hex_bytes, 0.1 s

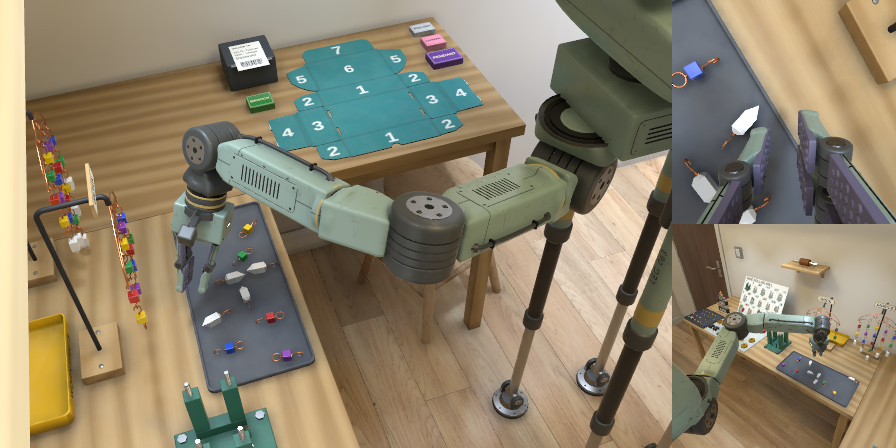R -275 888 769, -25 93 -27, -95 -19 24, 19. Base. Camera 983, -3 71 71, 100 4 0

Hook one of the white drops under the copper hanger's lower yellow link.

7FF7BB8418177829D4D6D800800800
